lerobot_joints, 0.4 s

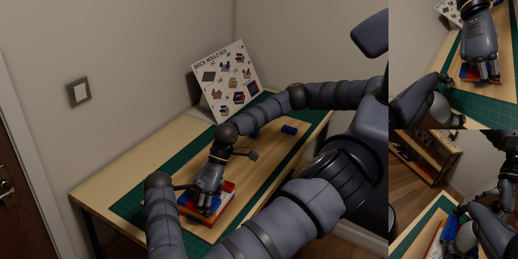R joints 70 7 -90 88 83 -51 -24, 417 160 82, 2 1 -100, -17 99 1, 58, tips 15 10 124, 24 82 125, 7 83 125, -10 43 56, -22 41 51. L joints 37 71 -50 114 74 -49 -3, 480 279 106, 0 0 -100, -77 64 0, 76, tips 15 -1 124, 24 -92 126, 6 -92 125, -10 -40 66, -22 -39 60. Torso joints 764. Camera -77 727 852, 58 -60 -55, -73 -68 -4
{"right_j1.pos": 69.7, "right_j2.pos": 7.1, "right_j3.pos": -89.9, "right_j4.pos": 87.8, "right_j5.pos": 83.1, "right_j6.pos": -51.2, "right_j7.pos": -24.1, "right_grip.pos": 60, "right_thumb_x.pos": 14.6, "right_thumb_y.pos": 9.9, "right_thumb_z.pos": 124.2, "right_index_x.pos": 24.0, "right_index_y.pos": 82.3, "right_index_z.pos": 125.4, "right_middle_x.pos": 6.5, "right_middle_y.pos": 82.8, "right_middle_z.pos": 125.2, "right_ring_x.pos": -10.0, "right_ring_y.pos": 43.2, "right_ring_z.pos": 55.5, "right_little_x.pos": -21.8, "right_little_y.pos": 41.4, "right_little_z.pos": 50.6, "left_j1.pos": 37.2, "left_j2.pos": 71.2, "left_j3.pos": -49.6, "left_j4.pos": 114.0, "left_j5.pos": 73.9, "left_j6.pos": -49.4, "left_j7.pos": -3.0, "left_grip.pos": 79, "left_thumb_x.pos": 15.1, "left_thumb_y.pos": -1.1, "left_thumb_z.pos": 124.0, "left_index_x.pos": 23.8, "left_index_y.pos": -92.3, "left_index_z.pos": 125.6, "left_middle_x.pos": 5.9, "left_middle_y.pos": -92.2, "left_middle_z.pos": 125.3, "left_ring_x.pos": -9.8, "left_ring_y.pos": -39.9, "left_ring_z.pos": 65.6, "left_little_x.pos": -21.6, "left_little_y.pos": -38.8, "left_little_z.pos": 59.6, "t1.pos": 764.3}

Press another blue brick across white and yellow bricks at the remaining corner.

{"right_j1.pos": 68.8, "right_j2.pos": 6.7, "right_j3.pos": -90.8, "right_j4.pos": 86.3, "right_j5.pos": 82.9, "right_j6.pos": -50.1, "right_j7.pos": -25.3, "right_grip.pos": 44, "right_thumb_x.pos": 17.1, "right_thumb_y.pos": 44.2, "right_thumb_z.pos": 117.5, "right_index_x.pos": 22.5, "right_index_y.pos": 65.1, "right_index_z.pos": 123.2, "right_middle_x.pos": 5.5, "right_middle_y.pos": 67.4, "right_middle_z.pos": 121.2, "right_ring_x.pos": -10.3, "right_ring_y.pos": 42.6, "right_ring_z.pos": 55.7, "right_little_x.pos": -21.1, "right_little_y.pos": 40.6, "right_little_z.pos": 51.1, "left_j1.pos": 37.2, "left_j2.pos": 71.1, "left_j3.pos": -49.7, "left_j4.pos": 113.8, "left_j5.pos": 74.0, "left_j6.pos": -49.3, "left_j7.pos": -3.2, "left_grip.pos": 79, "left_thumb_x.pos": 15.2, "left_thumb_y.pos": -1.0, "left_thumb_z.pos": 124.0, "left_index_x.pos": 23.7, "left_index_y.pos": -92.3, "left_index_z.pos": 125.4, "left_middle_x.pos": 5.9, "left_middle_y.pos": -92.2, "left_middle_z.pos": 125.3, "left_ring_x.pos": -9.8, "left_ring_y.pos": -39.9, "left_ring_z.pos": 65.8, "left_little_x.pos": -21.5, "left_little_y.pos": -38.7, "left_little_z.pos": 59.7, "t1.pos": 764.6}
